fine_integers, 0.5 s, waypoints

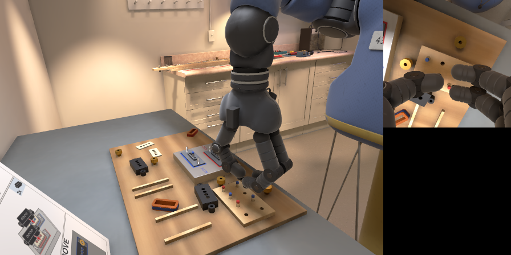R 533 -3 57, 0 -1 -100, -38 93 -1, 7, tips 0 -16 159, 15 14 160, -15 14 160. Camera 749 334 319, -30 -89 -36, -94 34 -6
53327,-341,5733,-6006,30818,-176,740,0,-1578,15857,1517,1415,16035,-1517,1409,15982

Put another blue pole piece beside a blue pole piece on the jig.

53387,1361,3987,-4510,31053,-29,757,0,-1552,15861,1517,1425,16028,-1517,1402,16014
